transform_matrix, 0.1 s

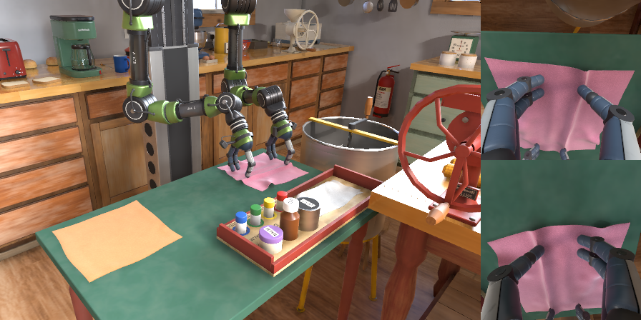R 413 -77 27, 0 0 -100, -99 11 0, 49, tips 0 -34 145, 12 33 147, -12 33 147. L 439 105 28, 0 0 -100, 100 -8 0, 51, tips 0 34 145, 12 -33 147, -12 -33 147. Base. Camera 1218 -894 582, -64 65 -41, 70 71 2
right matrix: -0.107 -0.994 0.005 0.413 -0.994 0.107 0.004 -0.077 -0.004 -0.005 -1.000 0.027; gripper: 0.049; thumb: 0.000 -0.034 0.145; index: 0.012 0.033 0.147; middle: -0.012 0.033 0.147
left matrix: 0.081 0.997 0.001 0.439 0.997 -0.081 0.003 0.105 0.003 0.001 -1.000 0.028; gripper: 0.051; thumb: 0.000 0.034 0.145; index: 0.012 -0.033 0.147; middle: -0.012 -0.033 0.147
base: 0.000 0.000 0.000

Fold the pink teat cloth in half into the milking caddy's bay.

right matrix: -0.107 -0.994 0.006 0.411 -0.994 0.107 0.004 -0.076 -0.004 -0.005 -1.000 0.026; gripper: 0.051; index: 0.012 0.034 0.147
left matrix: 0.081 0.997 0.000 0.438 0.997 -0.081 0.003 0.104 0.003 0.000 -1.000 0.027; thumb: 0.000 0.036 0.145; index: 0.012 -0.034 0.147; middle: -0.012 -0.034 0.147
